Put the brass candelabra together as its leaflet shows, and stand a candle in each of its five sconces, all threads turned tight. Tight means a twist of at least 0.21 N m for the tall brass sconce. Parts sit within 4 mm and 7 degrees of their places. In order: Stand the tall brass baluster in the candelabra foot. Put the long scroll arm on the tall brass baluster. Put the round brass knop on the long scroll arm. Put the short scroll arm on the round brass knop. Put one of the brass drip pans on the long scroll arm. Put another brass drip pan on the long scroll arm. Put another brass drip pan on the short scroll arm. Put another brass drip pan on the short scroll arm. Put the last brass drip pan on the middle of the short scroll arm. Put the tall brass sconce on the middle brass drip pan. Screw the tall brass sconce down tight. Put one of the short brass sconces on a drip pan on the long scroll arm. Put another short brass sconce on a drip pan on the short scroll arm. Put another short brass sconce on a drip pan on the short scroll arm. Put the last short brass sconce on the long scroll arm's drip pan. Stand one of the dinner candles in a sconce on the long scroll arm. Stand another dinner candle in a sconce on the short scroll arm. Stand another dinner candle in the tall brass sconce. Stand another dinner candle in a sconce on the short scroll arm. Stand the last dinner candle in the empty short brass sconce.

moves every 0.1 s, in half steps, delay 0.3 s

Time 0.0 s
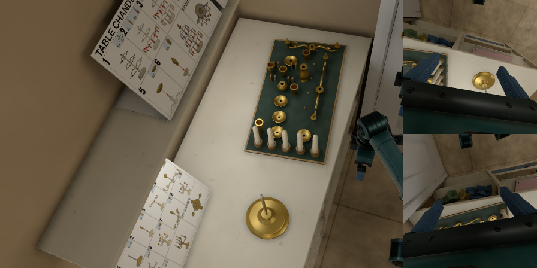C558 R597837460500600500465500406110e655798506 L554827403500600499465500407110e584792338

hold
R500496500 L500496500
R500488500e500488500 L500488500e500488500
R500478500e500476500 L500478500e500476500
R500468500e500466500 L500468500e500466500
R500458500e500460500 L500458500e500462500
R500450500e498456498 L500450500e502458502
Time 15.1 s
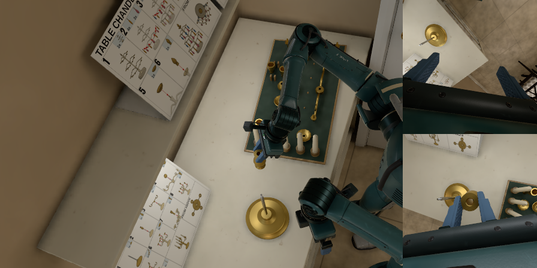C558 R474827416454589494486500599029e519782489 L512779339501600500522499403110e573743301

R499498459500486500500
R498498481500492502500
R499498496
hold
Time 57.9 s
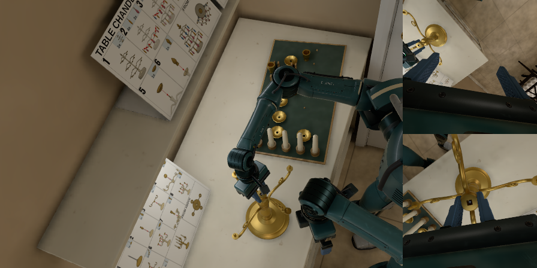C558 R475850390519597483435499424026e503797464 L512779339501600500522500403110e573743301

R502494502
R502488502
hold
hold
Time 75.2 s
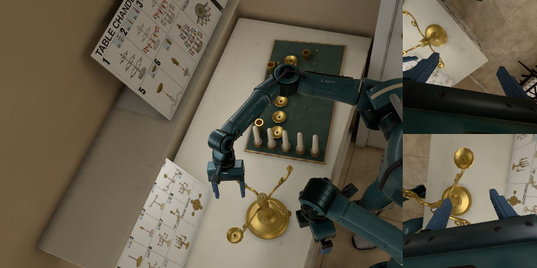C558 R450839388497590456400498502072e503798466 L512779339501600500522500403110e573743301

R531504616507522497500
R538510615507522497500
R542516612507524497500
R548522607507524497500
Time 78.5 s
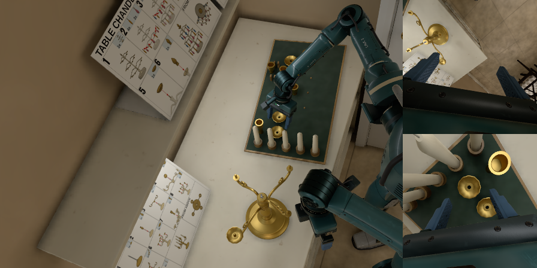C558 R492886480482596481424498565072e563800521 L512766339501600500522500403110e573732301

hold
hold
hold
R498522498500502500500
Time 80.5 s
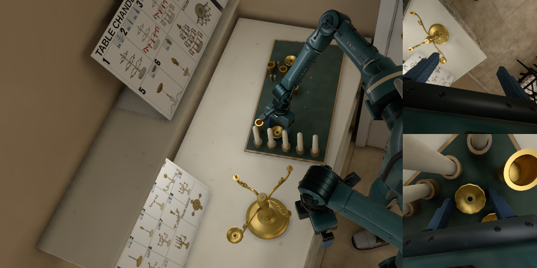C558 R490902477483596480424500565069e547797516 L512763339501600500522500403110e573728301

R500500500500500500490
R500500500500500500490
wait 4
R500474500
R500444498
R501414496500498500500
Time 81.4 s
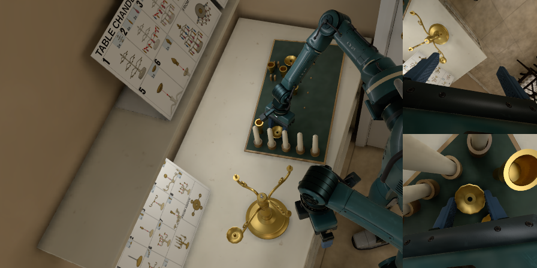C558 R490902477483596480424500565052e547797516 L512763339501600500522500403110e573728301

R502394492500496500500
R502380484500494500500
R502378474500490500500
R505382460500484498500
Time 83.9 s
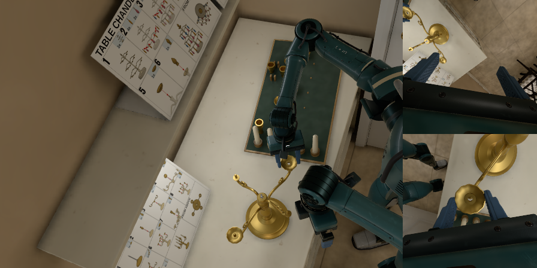C558 R499851418503597474401499487052e525789502 L512763339501600500522499403110e573728301

R500510500
R500512500
R500512500
R500510500
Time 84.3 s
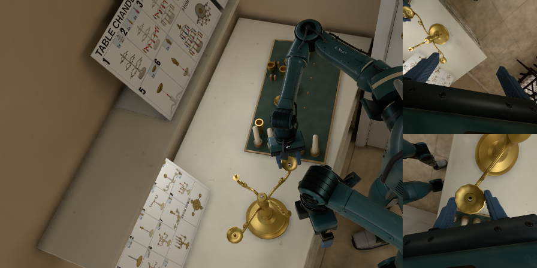C558 R499854418503597474401499487052e525790502 L512763339501600500522500403110e573728301

R500510500
R500510500
R500510500
R500510500
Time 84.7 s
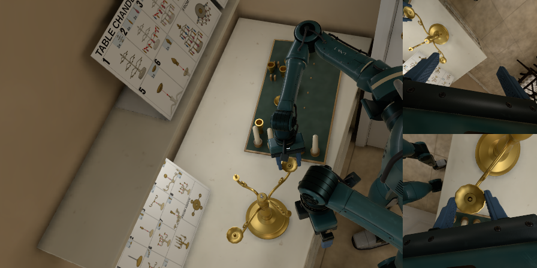C558 R499856418503597474401499487052e525791502 L512763339501600500522500403110e573728301

R500510500
R500506500
hold
hold
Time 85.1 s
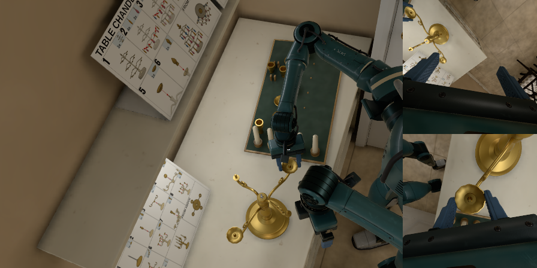C558 R499859418503597474401499487052e524792501 L512763339501600500522500403110e573728301

R500500500500500500514
hold
hold
hold
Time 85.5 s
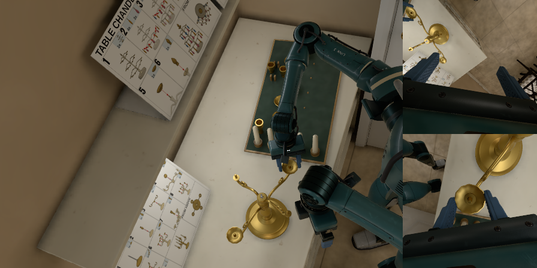C558 R499860418503597474401499487052e524792501 L512763339501600500522500403110e573728301

R500496502
R499478506
R498460516500500500506
R499462541502500500500
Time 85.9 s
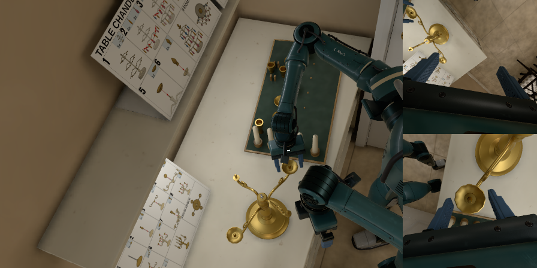C558 R499860418503597474401499487066e524792501 L512763339501600500522500403110e573728301

R497474569506500501500
R494488599510500500500
R494502620512502501500
R492516625512502501500
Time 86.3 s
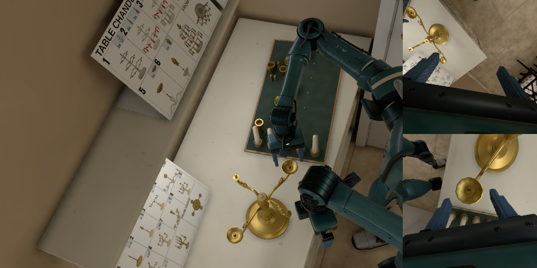C558 R499854421503597474401499487072e528791505 L512763339501600500522500403110e573728301

R492524625514500501500
R492534625514500501500
R493542621514500501500
R494552618512500501500
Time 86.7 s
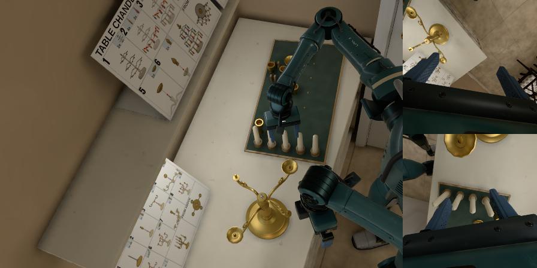C558 R497853447501598482401499488072e544792515 L512763339501600500522500403110e573728301

R493562611512500501500
R494574599512502503500
R495584585510502502500
R496586563508500502500
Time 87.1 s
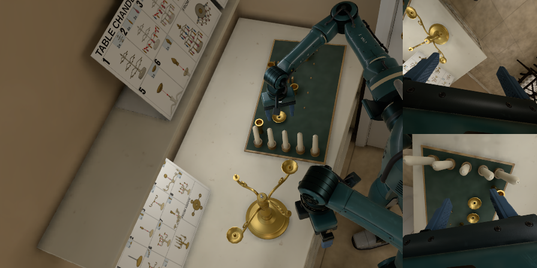C558 R495862474500600492401499487072e557794519 L512763339501600500522500403110e573728301

R498582538
R498564518502500500500
R499542506
R500520502
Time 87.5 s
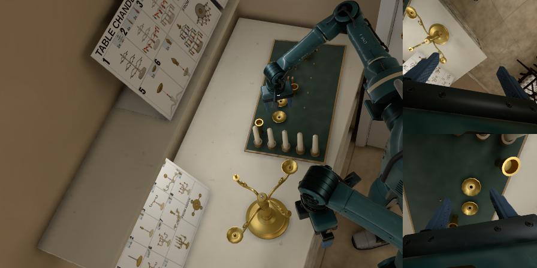C558 R494880493499600499401499488072e558795520 L512763339501600500522500403110e573728301

R500506500
hold
hold
R498520500
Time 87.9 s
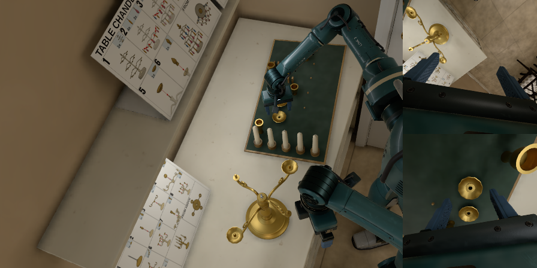C558 R494890495500600500401500488072e554796518 L512763339501600500522500403110e573728301

R498540498
R498544498
R498536500502500500500
R500528500
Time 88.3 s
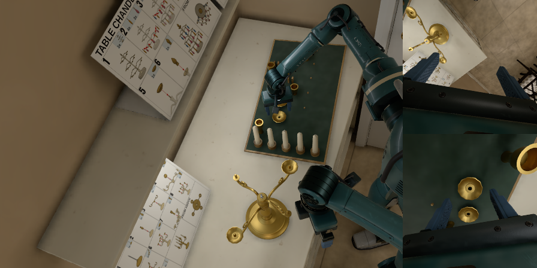C558 R494892495499600500401499488072e554796518 L512763339501600500522500403110e573728301

R502520500
R500514498
R500510500
R500506500
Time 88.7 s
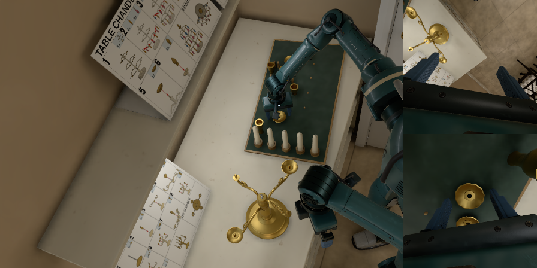C558 R494899495499600500401499488072e549798517 L512763339501600500522499403110e573728301

hold
hold
R500500500500500500460
R500500500500500500460
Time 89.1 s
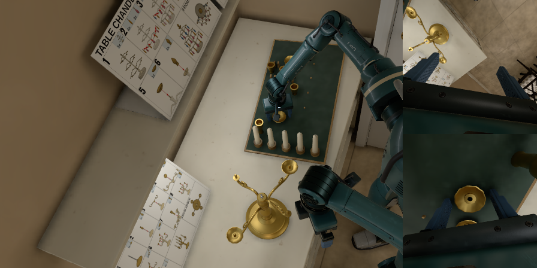C558 R494903495499600500401499488072e548799516 L512763339501600500522500403110e573728301

R500502500500500500460
R500502500500500500460
R500500500500500500490
R500500500500500500490
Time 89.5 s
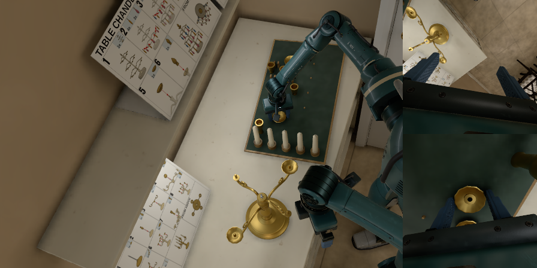C558 R494903495499600500401499488055e548799516 L512763339501600500522500403110e573728301

R500500500500500500490
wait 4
R500476500
R498446498
R494416488
R489396475
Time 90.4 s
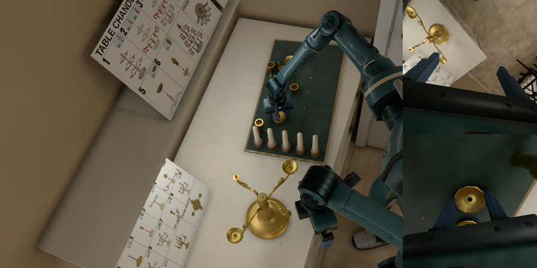C558 R494902495499600500401499488052e548799516 L512763339501600500522500403110e573728301

R481390459
R473394445
R466400431
R462408422
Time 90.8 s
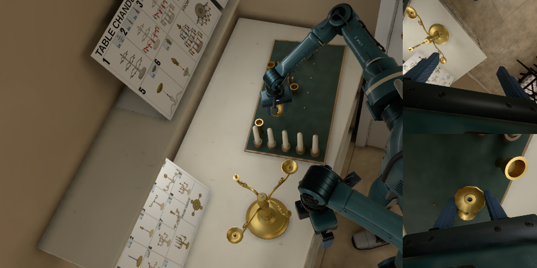C558 R492883491499600501401499488052e554796518 L512763339501600500522499403110e573728301

R460418415
R457424408e427486467 Le500500500
R456432404
R454436402
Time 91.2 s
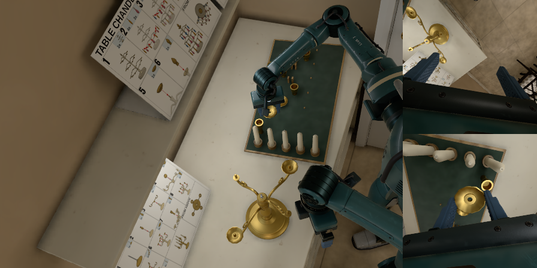C558 R485861475499600501401499488052e549795517 L512763339501600500522499403110e573728301

R453444399
R449448396
R450454393
R451460391e427474414 L500500500
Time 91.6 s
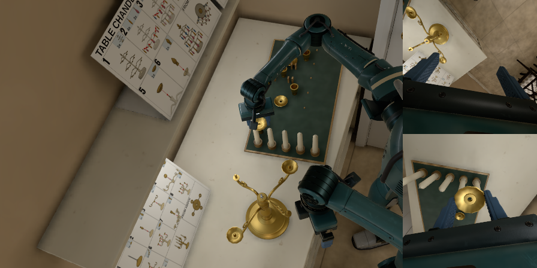C558 R475846454499600500401499488052e532791508 L512763339501600500522499403110e573728301

R451468391
R448474392
R454486402
R461498419
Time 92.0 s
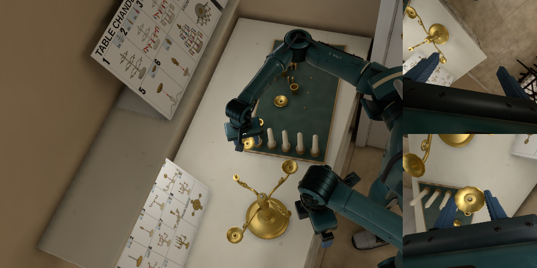C558 R464837430500600501401500488052e515787490 L512763339501600500522499403110e573728301

R473512445
R485520468
R492516488
hold
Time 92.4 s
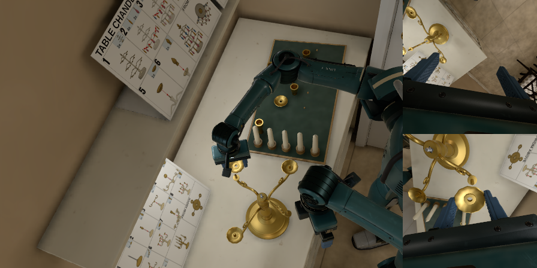C558 R455834410500600501401500488052e504784470 L512763339501600500522499403110e573728301

hold
hold
hold
R502504498
R502508498
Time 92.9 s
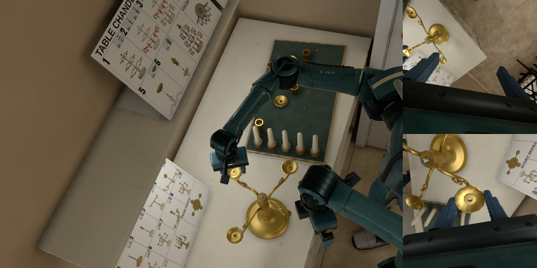C558 R454837407499600500401499488052e502786465 L512763339501600500522499403110e573728301

R500510498
R500510500
R500512500
R500512500
R500512500
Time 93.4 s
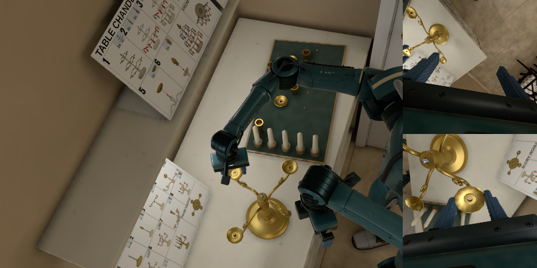C558 R454838407499600500401499488052e502786465 L512763339501600500522500403110e573729301

R502510500
R502510500
R500510500
R500510500
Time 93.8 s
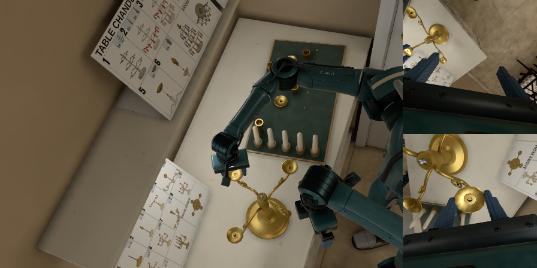C558 R454841407499600500401499488052e502788465 L512763339501600500522500403110e573729301

R500510500
R500512500
R500510500
R500506500
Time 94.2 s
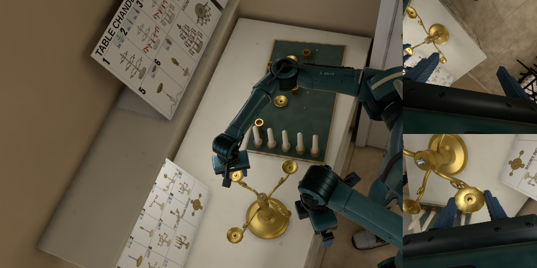C558 R454843407499600500401499488052e502789466 L512763339501600500522500403110e573729301

hold
hold
hold
R500500500500498500514
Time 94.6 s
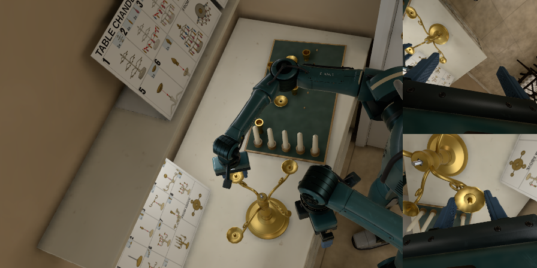C558 R454845407499600500401499488052e502790466 L512763339501600500522500403110e573729301

hold
hold
hold
R500488500
R500468500
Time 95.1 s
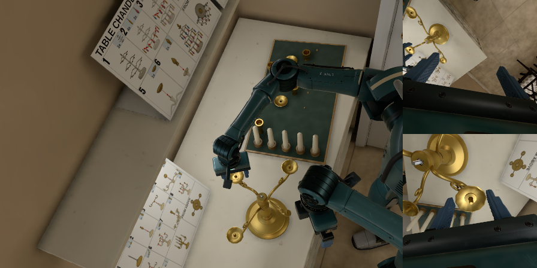C558 R454846407499600500401499487060e502790466 L512763339501600500522500403110e573729301

R506460512500502500500
R513470532
R525490563500504500506
R535510590498506500500
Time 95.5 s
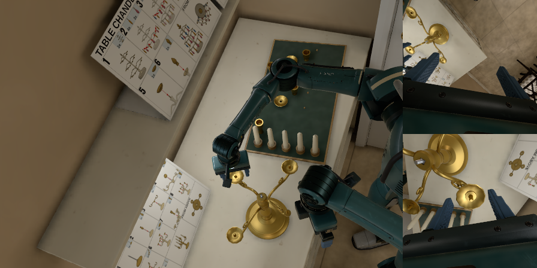C558 R454844407499600500401499487066e502788466 L512763339501600500522499403110e573729301

R542524606498506500500
R545532611500506500500e559510595
R545538609502506498500
R544540606500506498500
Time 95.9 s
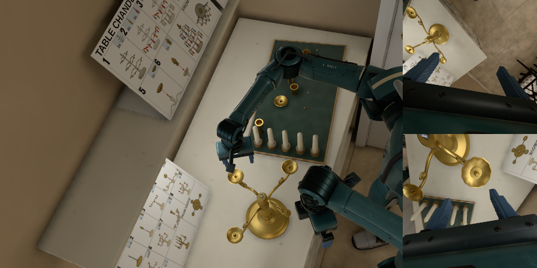C558 R459839420499600500400499490072e507788479 L512763339501600500522500403110e573729301

R543544608500506498500
R543544608500506500500
R544546606500506500500
R544548606500506500500
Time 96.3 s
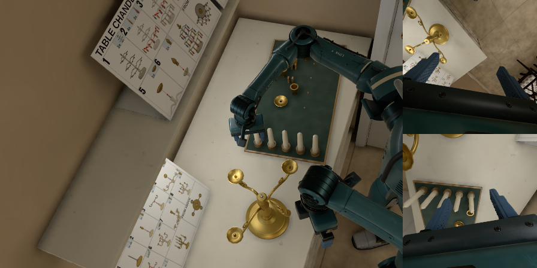C558 R469847444499600500400499495072e522791499 L512763339501600500522500403110e573728301

R542552606500506500500
R542552604500506498500
R542554604500506498500
R541558601500506500500
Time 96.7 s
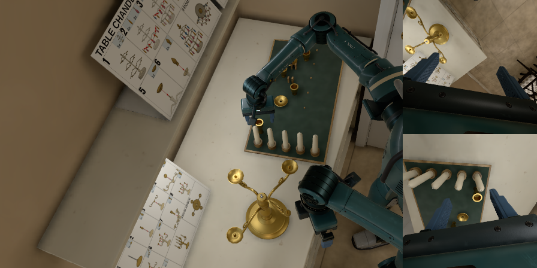C558 R478858468499600500400499499072e540794512 L512763339501600500522500403110e573728301

R539560599
R540564597500504500500
R536564586500506500500
R529560572
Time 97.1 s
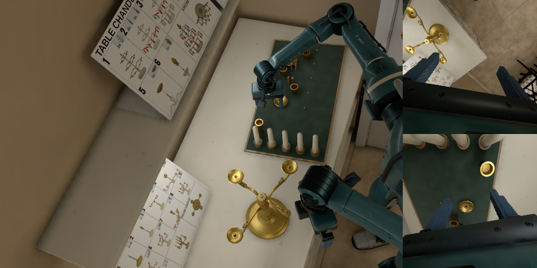C558 R486868488499600500400499503072e555794519 L512763339501600500522500403110e573728301

R520552550502504500500
R512542529
R505528513
hold
